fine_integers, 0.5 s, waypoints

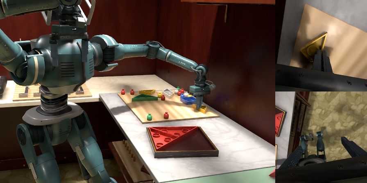R 355 -217 399, 0 0 -100, 0 -100 0, 110. L 357 653 36, 1 -1 -100, -38 -92 0, 3. Base. Camera 1242 -884 600, -63 73 -27, 75 66 3
35542,-21720,39939,-31415,-4,1,11000,35734,65280,3616,30760,-6114,232,269,0,0,0

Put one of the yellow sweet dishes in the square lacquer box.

35540,-21720,39941,-31415,-3,1,11000,35721,65271,6046,30757,-6078,266,4,6,-16,1
